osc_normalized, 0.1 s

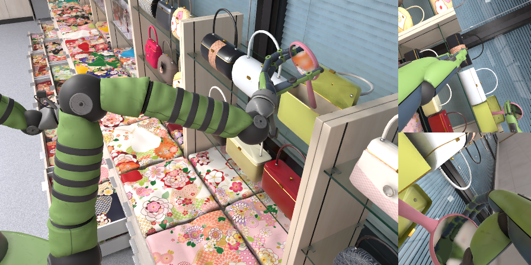R 575 -659 1579, 63 -65 43, 72 70 -1, 109, tips 14 -22 143, 24 101 144, 7 102 143. L 451 -140 1424, 5 -99 16, -100 -4 7, 31, tips 63 -122 85, 27 -162 112, 4 -174 119. Camera -285 -681 1935, 77 28 -58, 34 -94 0

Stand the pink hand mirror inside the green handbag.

[0.002, 0.001, -0.101, -0.030, -0.026, 0.000, -0.58, 0.000, 0.000, 0.000, 0.000, 0.000, 0.000, 0.000, 0.000, 0.000, 0.000, 0.000, 0.000, 0.000, 0.000, 0.000, 0.47, 0.000, 0.000, 0.000, 0.000, 0.000, 0.000, 0.000, 0.000, 0.000]
